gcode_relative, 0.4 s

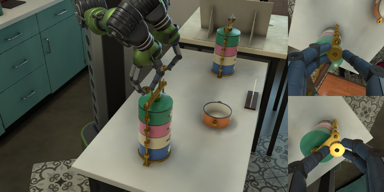R 713 -179 334, 0 -1 -100, 4 -100 1, 19, tips 0 -19 145, 12 18 147, -12 18 147. L 614 -61 333, -1 -2 -100, 46 89 -2, 18, tips 0 18 145, 12 -17 146, -12 -18 146. Base. Camera 1447 -548 842, -75 37 -55, 44 90 0

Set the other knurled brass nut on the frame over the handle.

T1 G91 G1 X1.2 Y1.4 Z-15.3 A0.0 B0.0 C0.0 S17.1
T1 M100 (thumb) 0.0 -1.1 0.5
T2 G91 G1 X-0.4 Y1.6 Z-14.7 A-0.1 B0.6 C0.0 S3.6
